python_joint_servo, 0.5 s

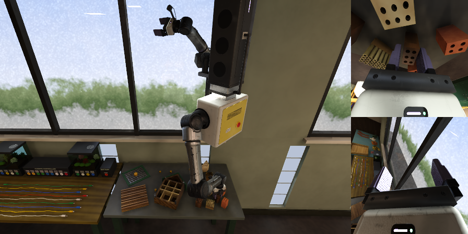R joints 142 -8 -60 60 56 -75 17, 400 175 1212, 90 44 -1, 36 -72 59, 94. L joints -27 19 -72 93 -22 -68 55, -78 41 61, 0 0 -100, -41 -91 0, 38. Torso joints 702. Base. Camera -566 891 1189, 67 -59 -44, -66 -75 0
right.servo_j([2.482, -0.135, -1.055, 1.051, 0.986, -1.303, 0.298])
right.gripper.move(0.094)
left.servo_j([-0.476, 0.332, -1.249, 1.625, -0.378, -1.192, 0.968])
left.gripper.move(0.038)
torso.move(0.702)
base.move(0.000, 0.000, 0.000)

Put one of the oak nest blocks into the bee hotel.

left.gripper.move(0.001)
